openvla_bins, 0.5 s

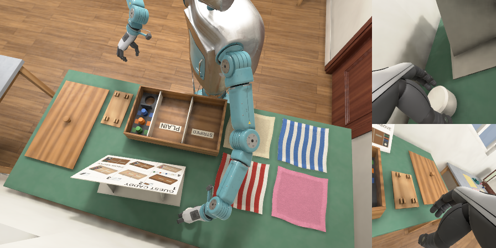R -288 -353 1072, 4 38 93, -90 42 -13, 50, tips 15 15 124, 21 79 126, 4 79 126. L 19 412 940, -2 39 92, 94 -31 15, 68, tips 15 -6 124, 21 -88 125, 4 -89 125. Base. Camera 1063, -4 -37 -93

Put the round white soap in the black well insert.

128 128 128 128 128 128 132 128 128 128 128 128 128 128 128 128 128 128 128 128 128 128 132 128 123 128 128 134 128 128 134 128 128 128 128
